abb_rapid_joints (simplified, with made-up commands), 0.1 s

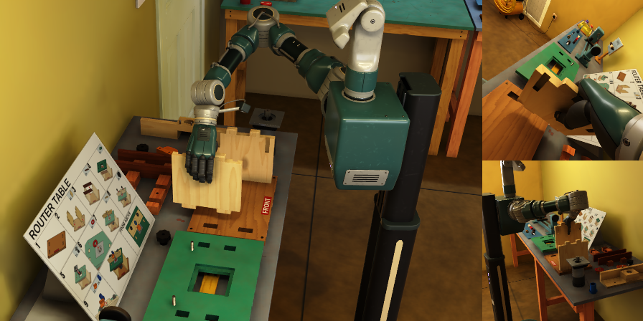R joints 112 55 -119 122 113 -40 -31, 413 -64 177, 0 0 -100, 11 99 0, 13, tips 16 34 124, 21 62 126, 4 61 125, -12 60 122, -27 59 109. Torso joints 690. Base. Camera 388 1389 1172, -4 -84 -55, -100 2 3
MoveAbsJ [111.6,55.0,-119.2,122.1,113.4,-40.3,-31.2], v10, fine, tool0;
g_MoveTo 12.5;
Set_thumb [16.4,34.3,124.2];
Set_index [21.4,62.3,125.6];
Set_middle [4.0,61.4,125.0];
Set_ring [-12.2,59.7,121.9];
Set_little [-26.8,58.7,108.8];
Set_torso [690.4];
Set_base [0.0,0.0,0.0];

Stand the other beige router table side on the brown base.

MoveAbsJ [113.4,53.7,-123.0,130.9,103.9,-34.9,-19.8], v400, fine, tool0;
g_MoveTo 0.3;
Set_thumb [15.4,55.3,116.2];
Set_index [20.7,49.0,121.2];
Set_middle [4.2,56.4,123.0];
Set_ring [-12.7,57.7,121.2];
Set_little [-27.6,58.6,109.4];
Set_torso [689.3];
